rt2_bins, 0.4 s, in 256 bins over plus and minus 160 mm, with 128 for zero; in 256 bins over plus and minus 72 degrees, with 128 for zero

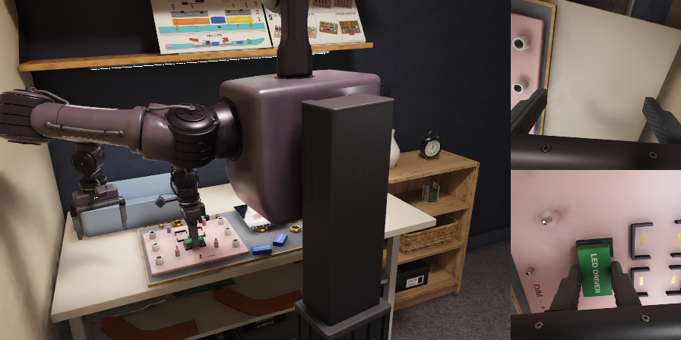R 468 118 829, -4 -1 -100, 99 -14 -4, 33. L 464 381 942, 1 0 -100, 0 100 0, 110. Base. Camera -625 459 1459, 83 -44 -34, -48 -88 -4

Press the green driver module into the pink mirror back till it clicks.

0 130 129 128 129 127 128 255 128 128 128 128 128 128 0 128 128 128
